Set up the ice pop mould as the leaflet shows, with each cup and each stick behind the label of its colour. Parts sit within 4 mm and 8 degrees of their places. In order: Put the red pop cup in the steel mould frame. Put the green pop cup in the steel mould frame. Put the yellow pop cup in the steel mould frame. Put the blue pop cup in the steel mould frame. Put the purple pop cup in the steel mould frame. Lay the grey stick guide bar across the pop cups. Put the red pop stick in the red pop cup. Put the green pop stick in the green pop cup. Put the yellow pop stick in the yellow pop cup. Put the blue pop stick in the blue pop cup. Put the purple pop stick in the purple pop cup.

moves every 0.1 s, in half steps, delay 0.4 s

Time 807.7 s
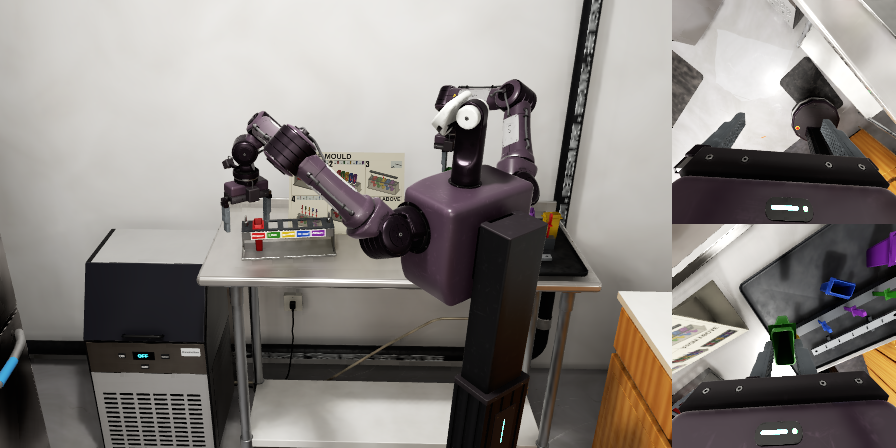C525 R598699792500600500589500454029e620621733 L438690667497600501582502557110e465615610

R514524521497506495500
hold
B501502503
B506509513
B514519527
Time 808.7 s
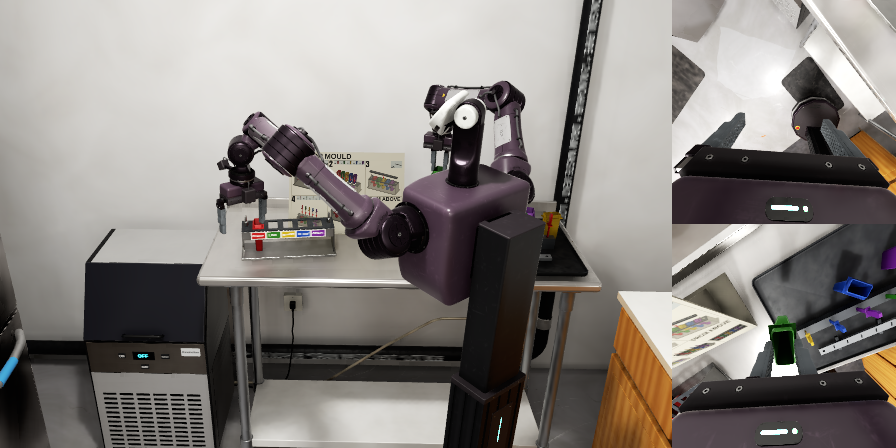C525 R585699795499600500592500460029e609622735 L433689662496600500580503560110e462615606

R535480504500498510500 L551466512499502507500 B535551570
R533488510 L552474515 B529547573
R525494507 L539484512 B525543568
R509498502 L518494509 B522538559
R493500502499498502500 B518531547
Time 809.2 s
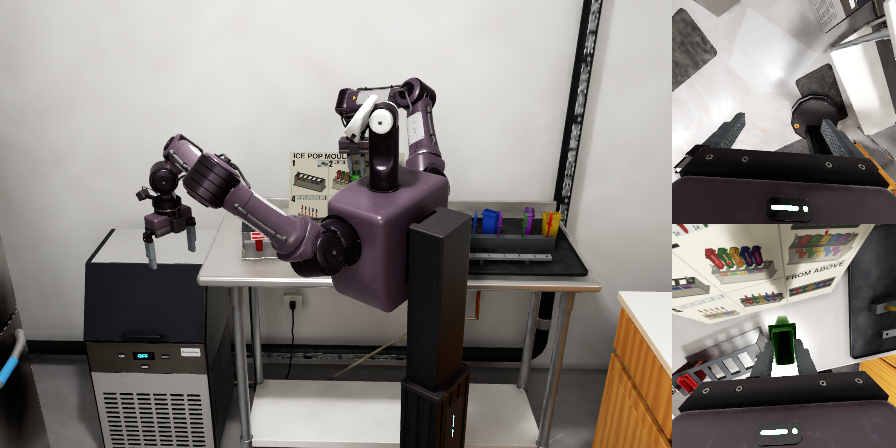C525 R511700789504600500598496482029e564621738 L391693623500600499563501578110e444613572

L493504515 B514523533
B509512518
hold
R505502514
L508492516
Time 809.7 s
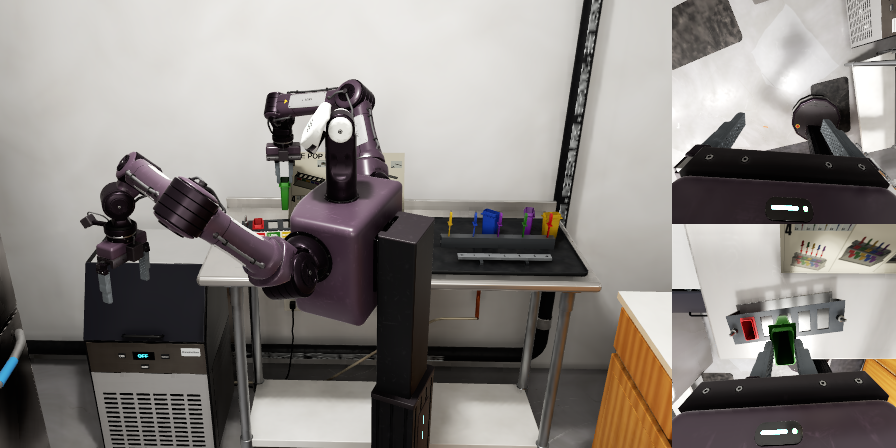C525 R453698768501600501600499506029e517621731 L377690580497600498544503590110e436612539

hold
hold
hold
hold
hold
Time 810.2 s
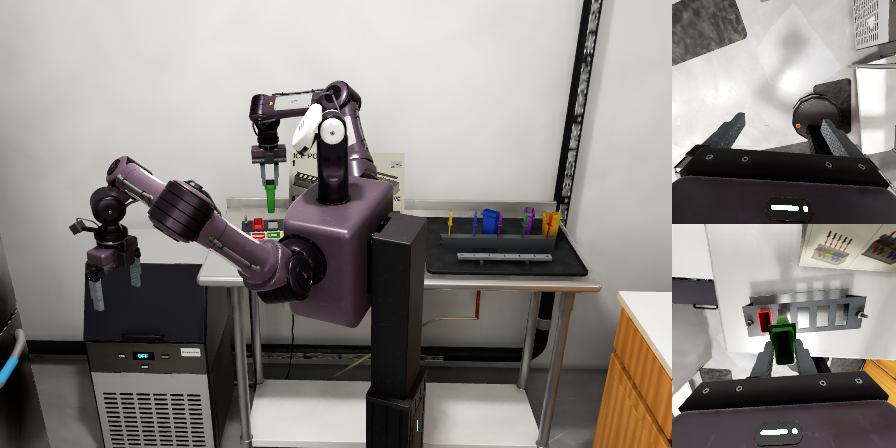C525 R447699766500600500600500509029e510621729 L376690576497600497542504591110e435611536

hold
hold
R511518509500500500500 L505502504
R514534511
R509536512500502503500 L501502506
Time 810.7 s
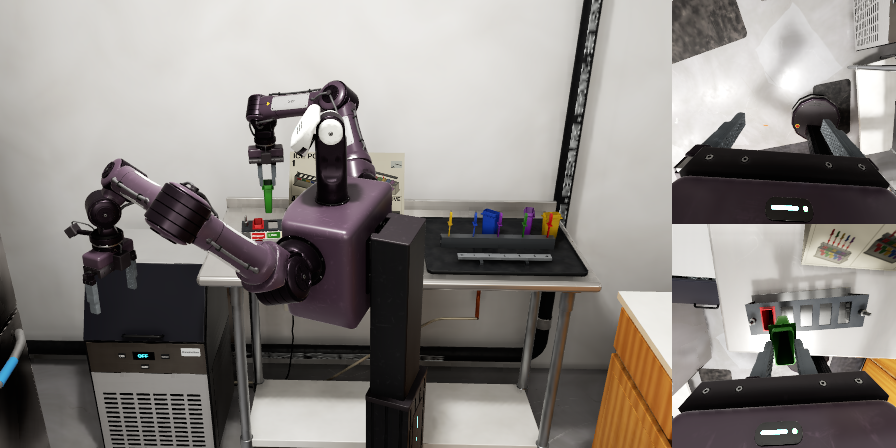C525 R444699764501600501600499510029e509621729 L374691574498600498541503591110e435612536

R504534511
R498530509 L501498511
R496524505
R493514502
hold
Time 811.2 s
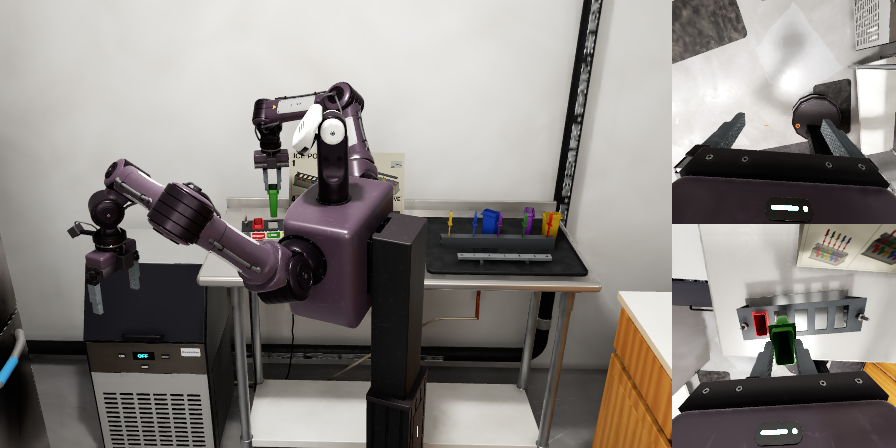C525 R448704766501600501600499509029e513623731 L375691574498600498542503591110e435612535

hold
hold
R496502505
hold
R494500505
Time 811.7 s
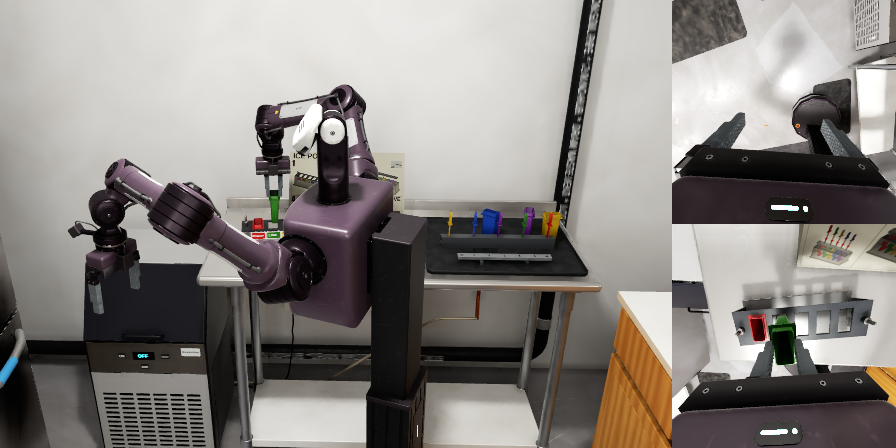C525 R449709767500600502600500509029e513625732 L375691574498600498542503591110e435612535

R492500504
hold
hold
hold
R488510499
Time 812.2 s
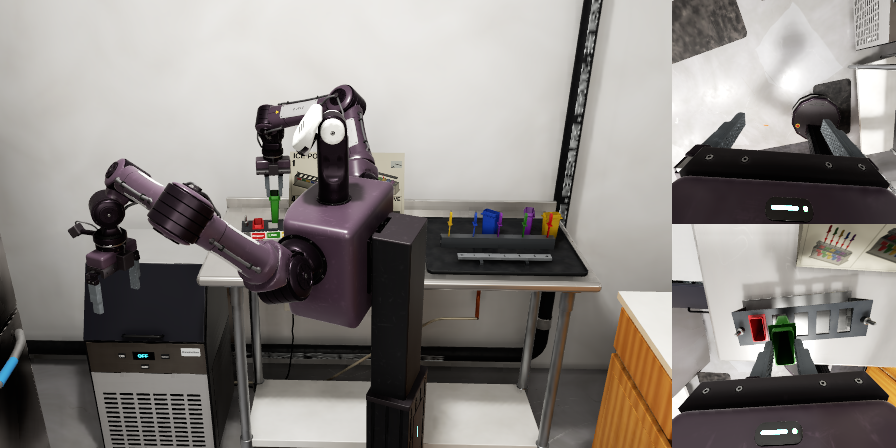C525 R449709767500600502600500509029e513625732 L375691574498600498542503591110e435612535

R482522496
R484540498
R489554501
R494562505
R494560505
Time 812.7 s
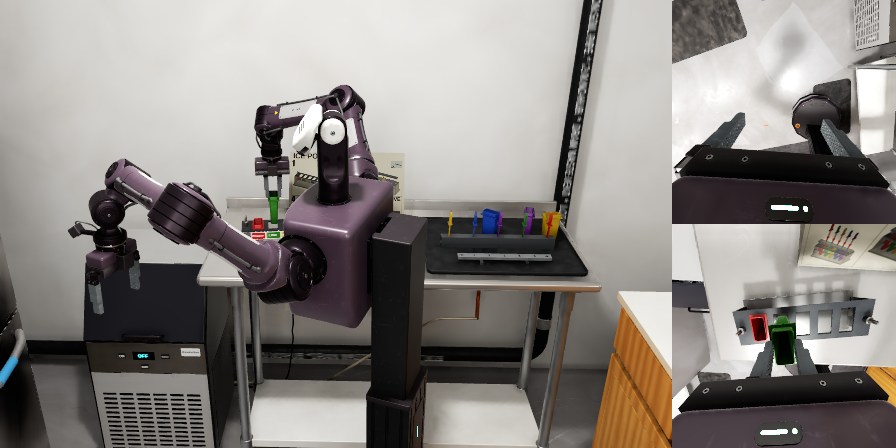C525 R448710766500600502600500509029e513625732 L375691574498600498542503591110e435612535

R494552505
R493542502
R493534502
R496528502
R496526502
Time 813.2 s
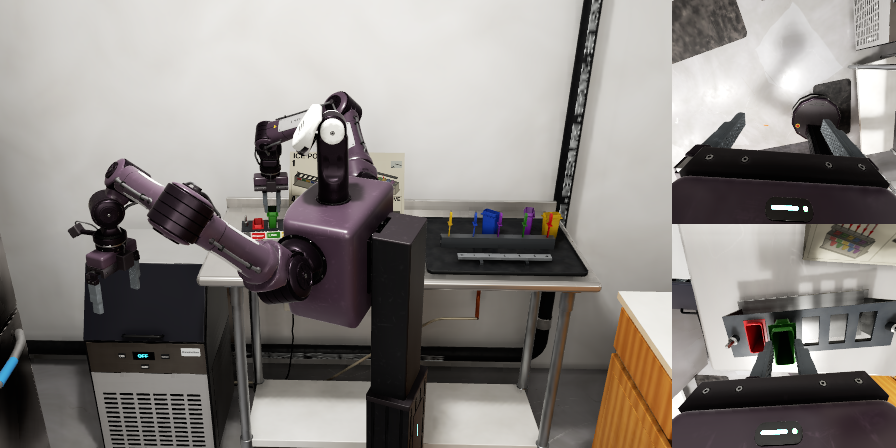C525 R447724766500600501600499509029e511631735 L375691574498600498542503591110e435612535

R495524503497500500510
R495516503
hold
hold
hold
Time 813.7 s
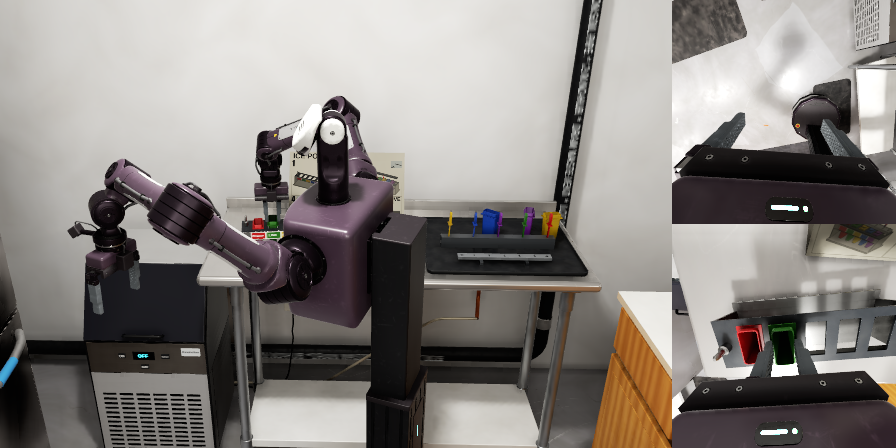C525 R447732766500600501600499509029e510634737 L375691574498600498542503591110e435612535

hold
hold
hold
hold
hold
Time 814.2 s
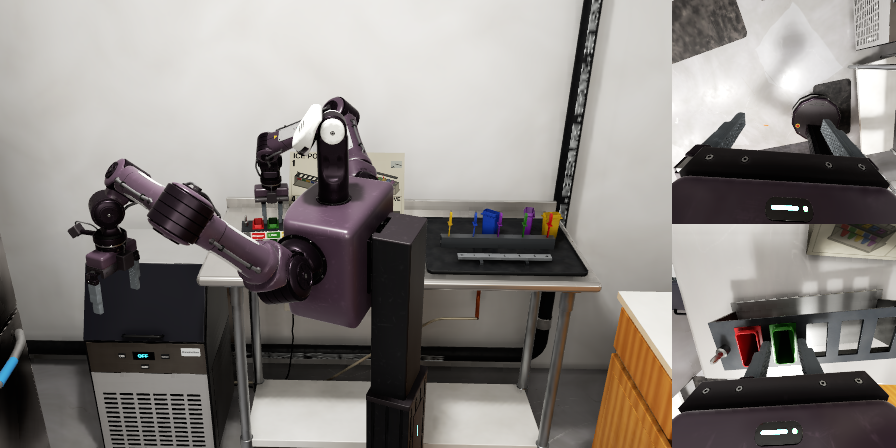C525 R447733766500600501600500509039e509635737 L375691574498600498542503591110e435612535

R493504499
R491504498
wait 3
R495480503499502502500
R498454503497504500513
R509434507497518500500
R526428515497532500500
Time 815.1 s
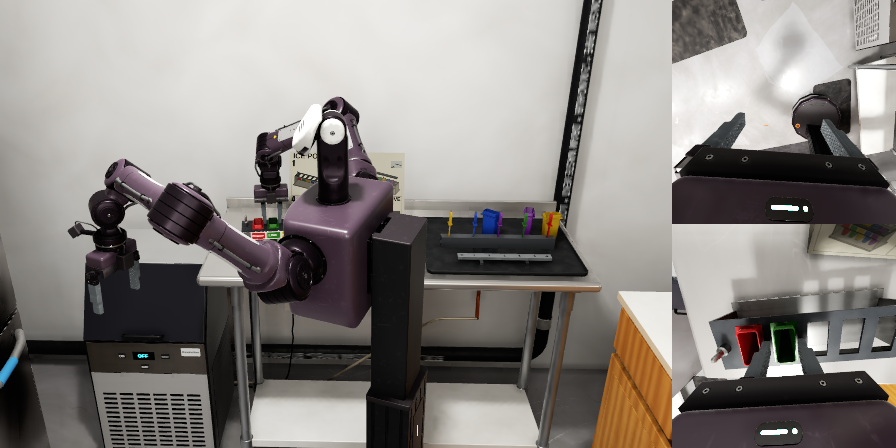C525 R446733766500600501600500509039e509635737 L375691574498600498542503591110e435612535

R559454531497542500500
R592486544497546500500
R606502552497546500500
R608506554497546500500e576482483
R605506551497546500500e567468473
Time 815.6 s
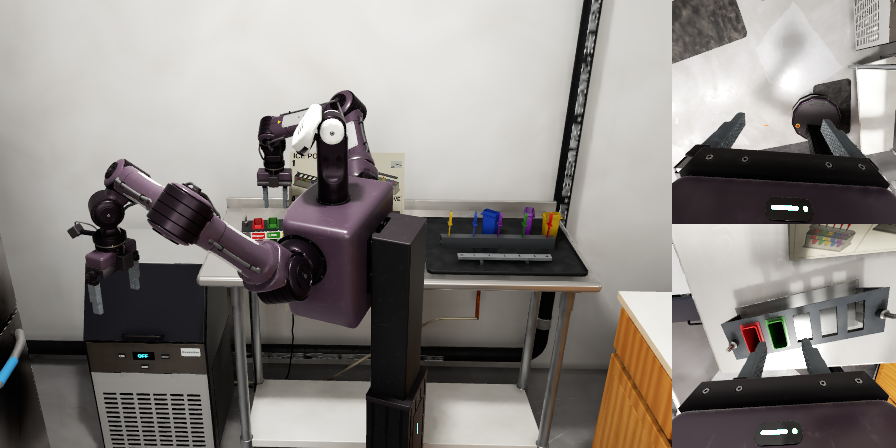C525 R451718767500600501600500492052e514630735 L375691574498600498542503591110e435612535

R599502555498546503500e562466470
R599498562499548502500e563474468
R601496566499548502500e560478468
R590494567500544503500e557474466
R575490566503538502500e548466464
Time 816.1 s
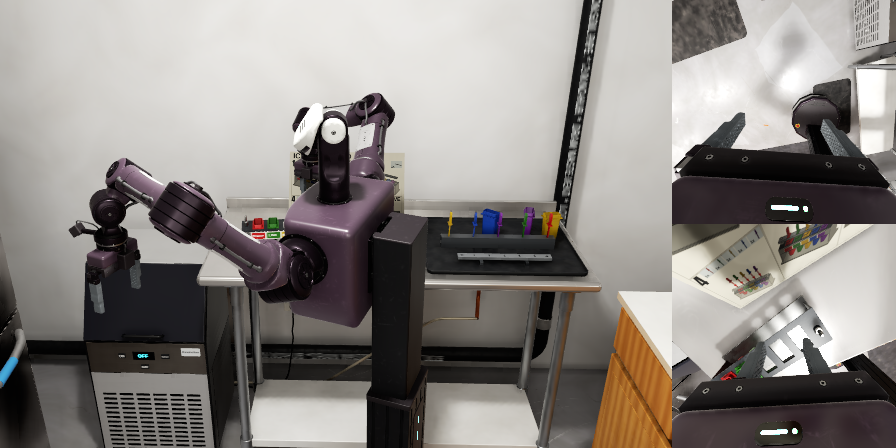C525 R483717780499600501587501450052e534632736 L375691574498600498542503591110e435612535

R558486563506530502500
R537482557506522502500
R517480549
R506482545505510504500
hold
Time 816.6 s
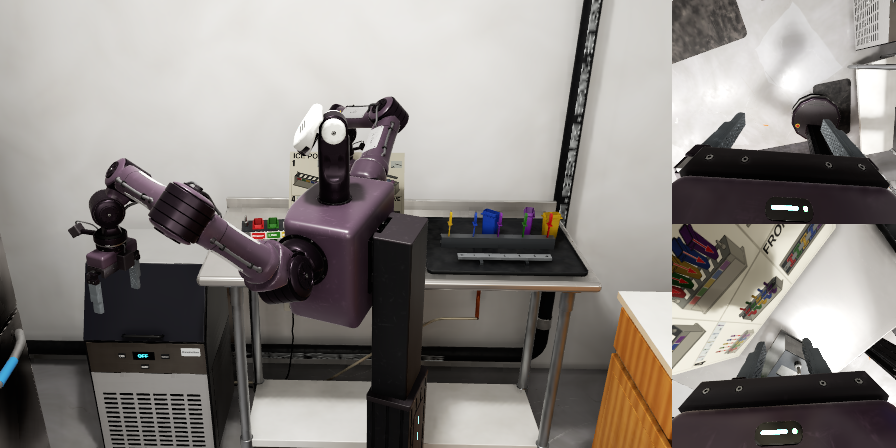C525 R508717789499600501564501423052e544635734 L375691574498600498542503591110e435612535

hold
hold
hold
R502480542
R505480542
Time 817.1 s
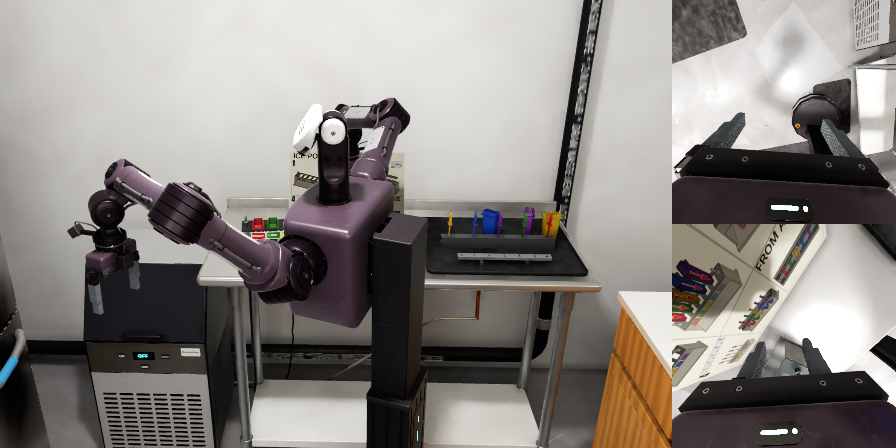C525 R511717791499600501560502420052e545636734 L375691574498600498542503591110e435612535

hold
hold
hold
B497497497
B492491489
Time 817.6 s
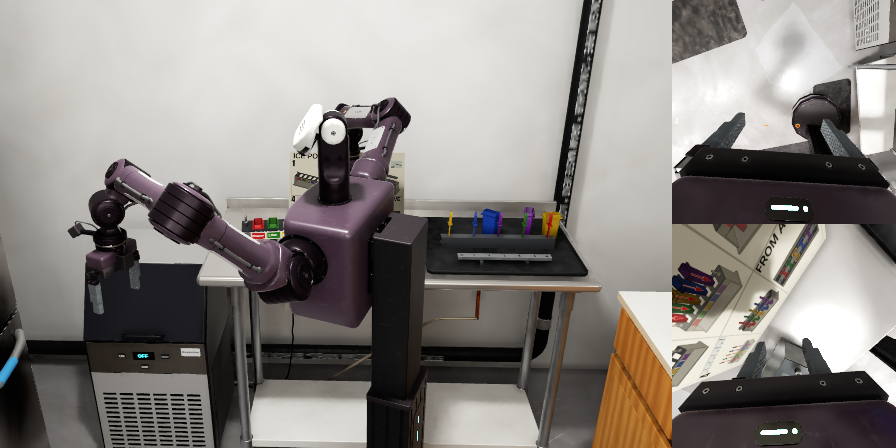C525 R512717791499600501560502420052e545635734 L375691574498600498542503591110e435612535

B485483480
B477476472
R514484554 B470469464
R514480554 B465464457
R512476550 B461459451
R507476546 B457456447
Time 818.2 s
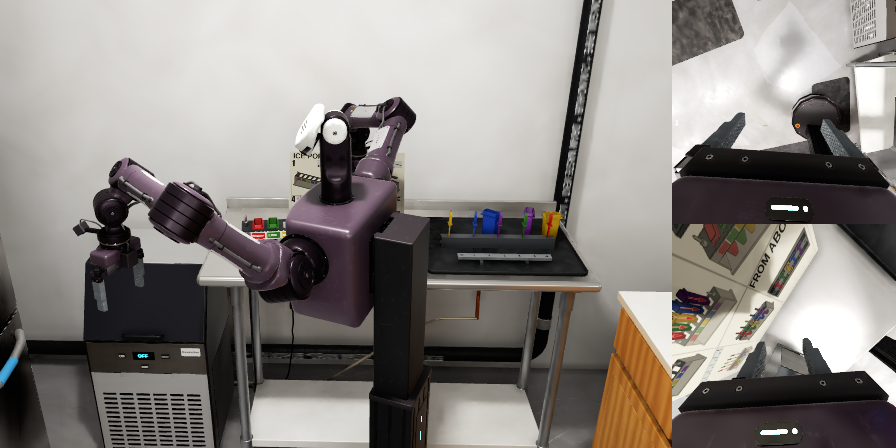C525 R521717792500600501558501419052e554635735 L377692580498600498544503590110e437612540

R507478543 B455455445
B454454443
R510482536 B454453443
R507484531 B456452442
R492486529503506500500 B458454445
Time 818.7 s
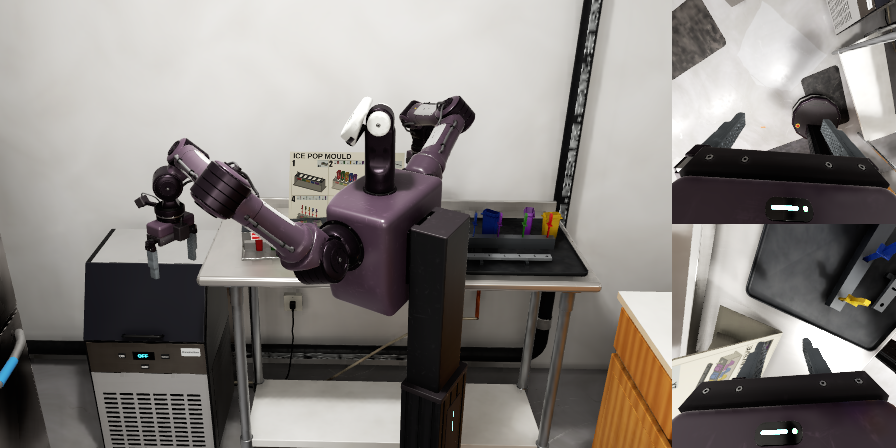C525 R580717799499600501543501410052e601635736 L402691614497600498559503581110e453612563

R457490522500500497500 L455518508 B462458449
R408494504493492489500 B467464456
R396508490486488482500 B473473467
R416510500486486482500e512466459 L422544500 B478482478
R459512511490486487500e507464462 L454528497 B483489486
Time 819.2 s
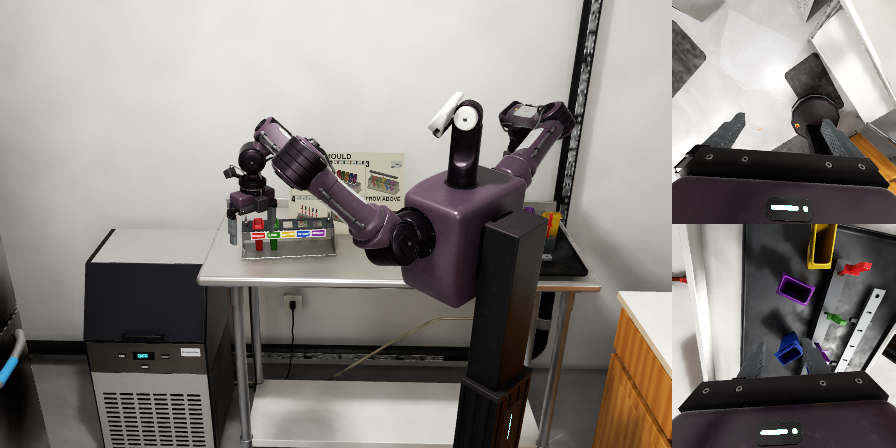C525 R663717793495600505518506402052e658634726 L450686647494600500575504566110e476613591

R479508524495486494500e507466462 L491510495497488495500 B490494490
R479508534498486496500 L510512500494492495500
R473512535 L499526504492496494500
R465516529492488491500 L478534506491494493500
R459516524 L469534501
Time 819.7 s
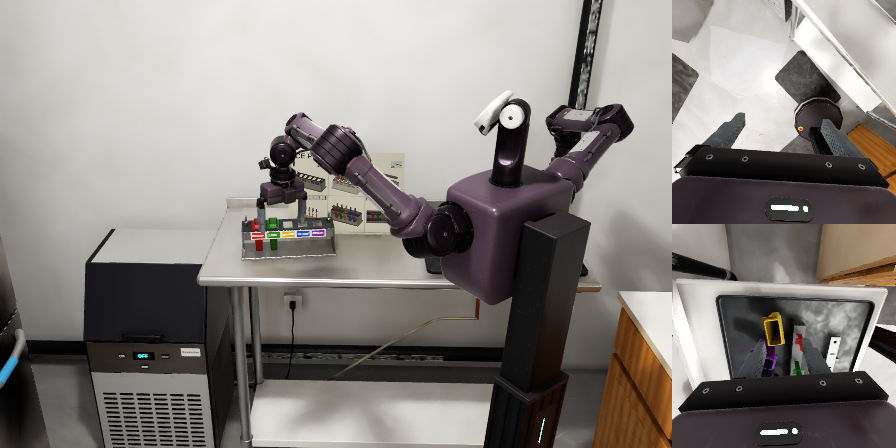C525 R693718778501600499508499400052e688632716 L461690665496600501584503555110e491615608

R462516519490488490500 L470528497495490494500
R472516516
R478516516
R481518515
hold
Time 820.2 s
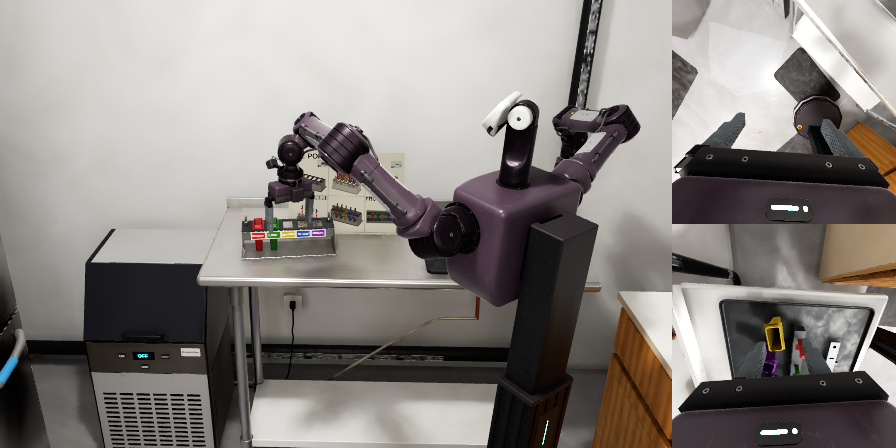C525 R695718779499600501509501400052e689632716 L466690666496600499583504555110e492615610

R476520517492490491500
R474526517e505460461
R466540521490490490500
R462552526489488489500
R459566529487486490500
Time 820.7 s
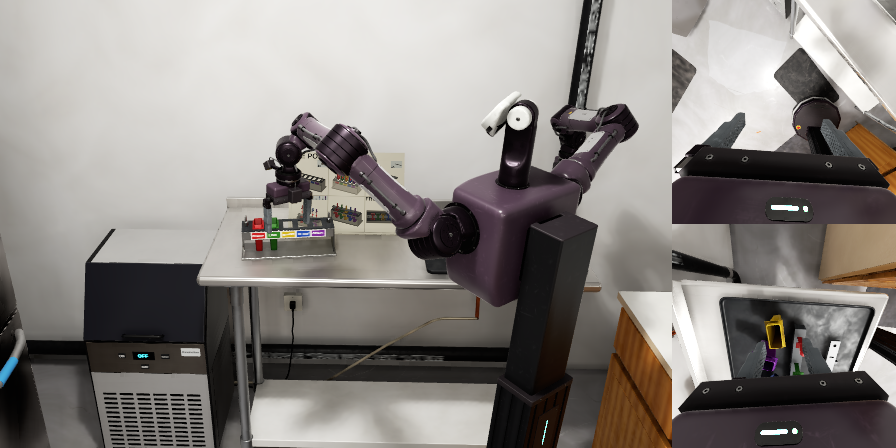C525 R694717779499600501510501401052e688632717 L465690666496600500582504557110e491615610

R463570524
R468566515
R471556508
R472544506487488490500
hold
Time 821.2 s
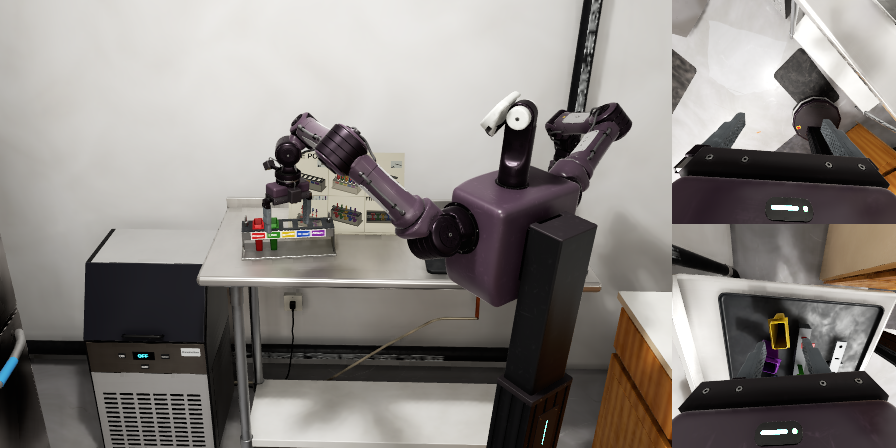C525 R691723782500600501512501401052e685633721 L465691666496600500582504556110e491615610

hold
hold
hold
R474538507
R471538508
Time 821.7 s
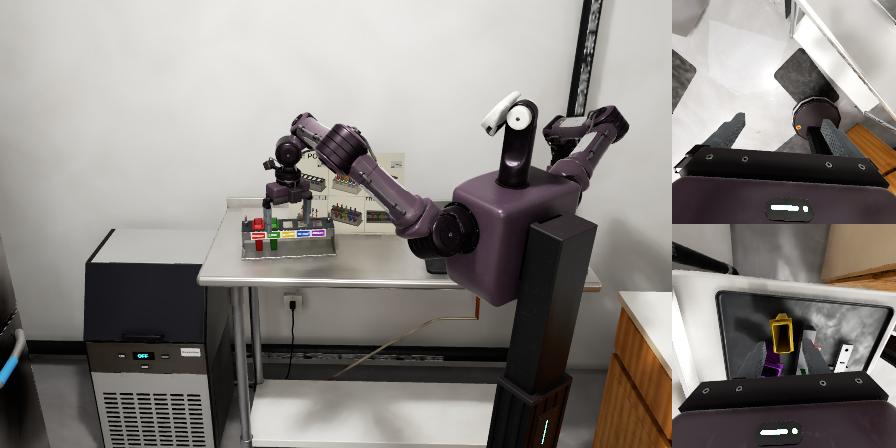C525 R691727783500600500513500401052e684635723 L465691666496600500582504557110e491615610

R468538508
hold
hold
hold
R473552509
R470568509
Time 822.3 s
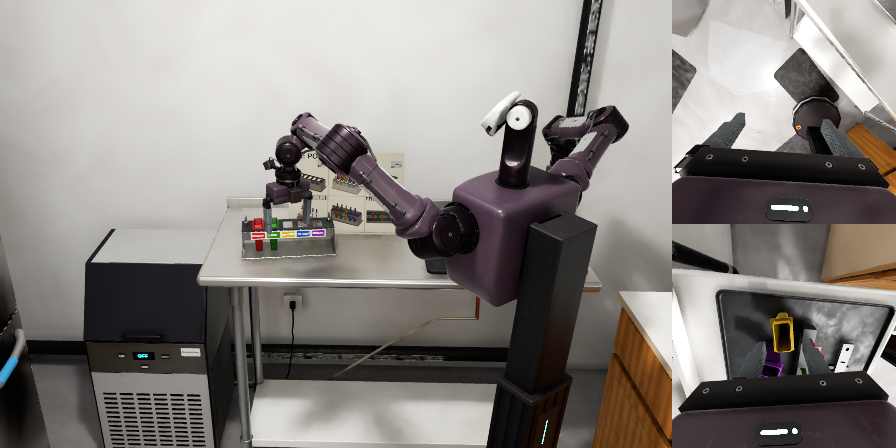C525 R690727784500600500513500401052e684635723 L465690666496600500582504556110e491615610

R467574510
R467572510488490493500
R465570509e519494479
R465566509
R467556507
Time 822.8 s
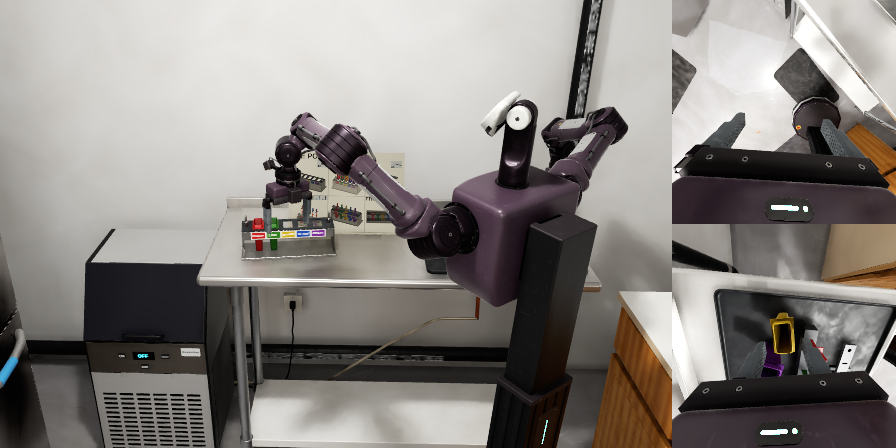C525 R690730784500600501513500401052e685637724 L465690666496600500582504557110e491615610

hold
hold
R469544504488488493460
R471544505488488493460
R469542507488490493460
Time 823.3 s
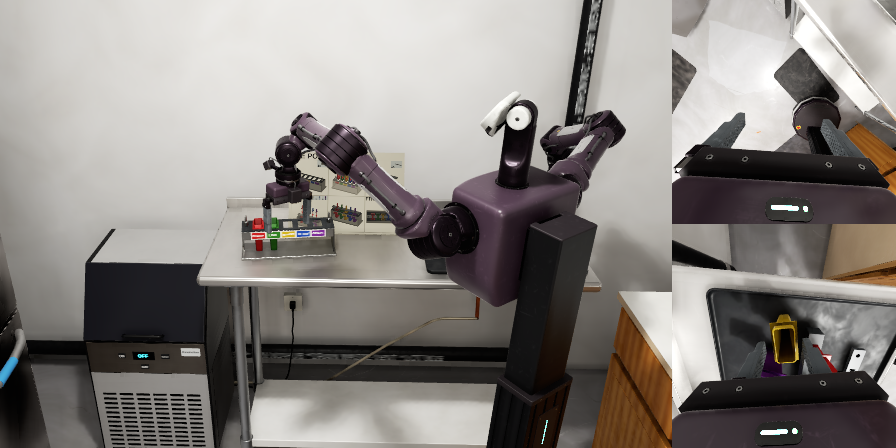C525 R689736785500600500512500401052e684640725 L465691666496600500582504557110e491615610

hold
R467542507488490493464
hold
hold
hold
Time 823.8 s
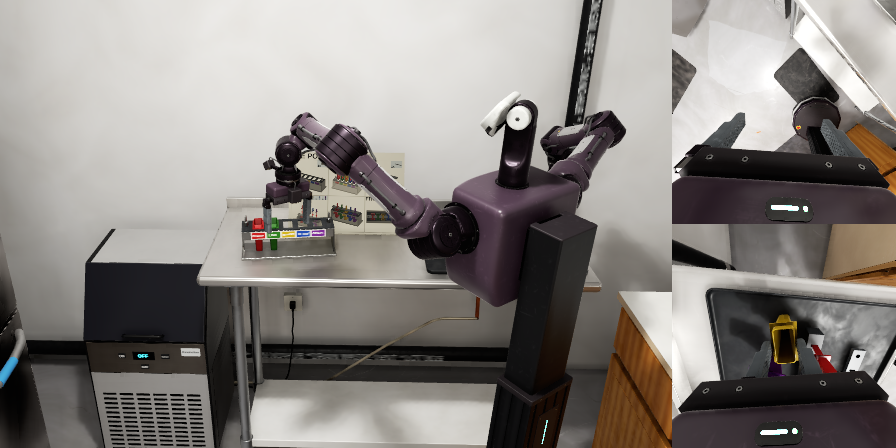C525 R689737784500600500513500401036e684640725 L465690666496600500582504557110e491615610

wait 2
R474518505486486492500
R476490504487480490500
R484458500486472489500
R492436497483464489500
R498420499484460488500e500424442
R499422494484462488500
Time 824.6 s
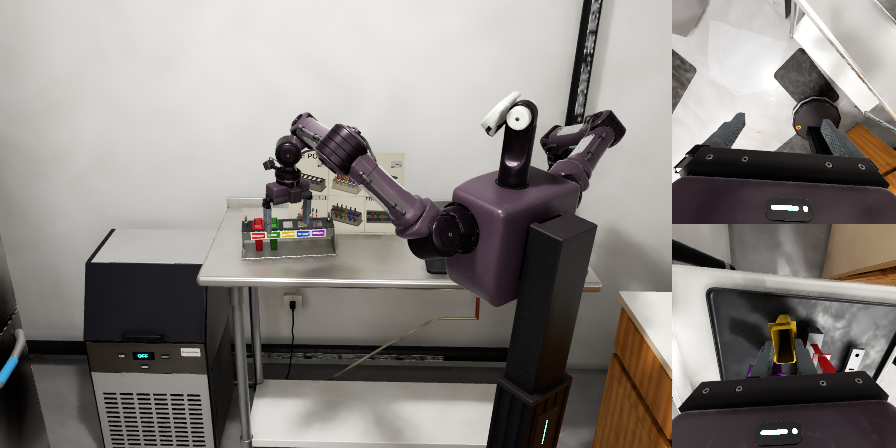C525 R689735784500600500514500401029e684639725 L465691666496600500582504557110e491615610

R468448493483460489500
R432478493484456488500
R409512493484458488500
R399540490484464488500
R399552490484466488500
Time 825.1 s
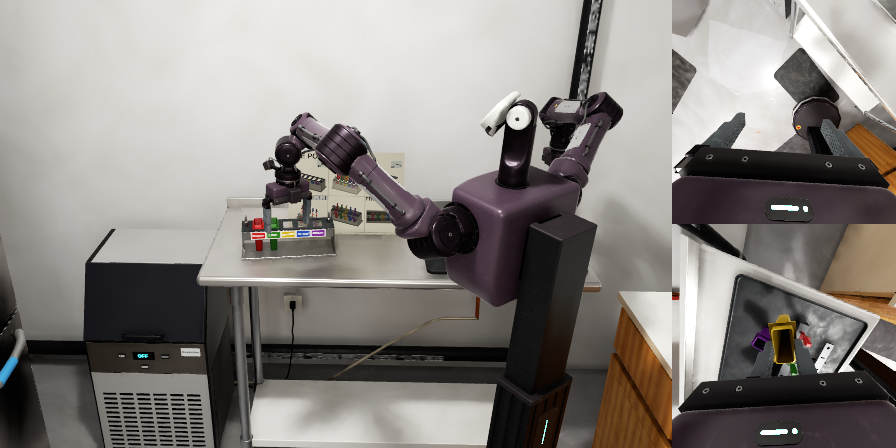C525 R688710784501600500538499407029e676624721 L465691666496600500582504557110e491615610

R406554490484468488500
R422556490484472488500
R438556492484478488500e534494476
R461554495486486489500e547498476
R481552498487492490500
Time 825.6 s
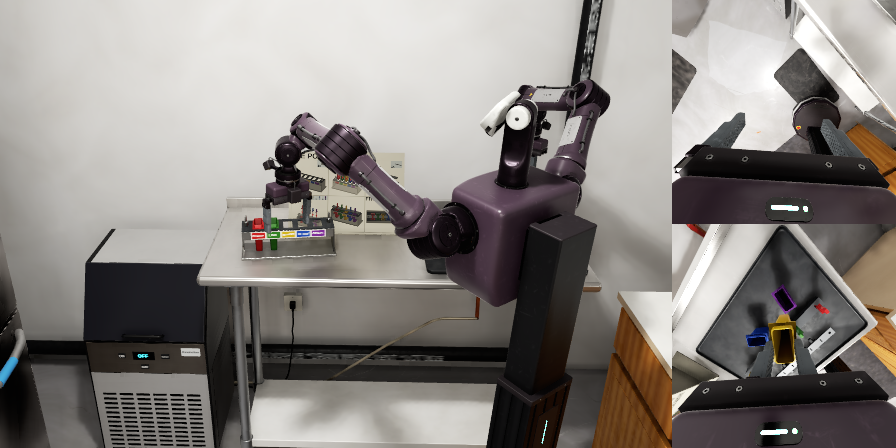C525 R662698784501600500570499428029e665616721 L465691666496600500582504556110e491615610

R501554498
hold
hold
R517552498
hold
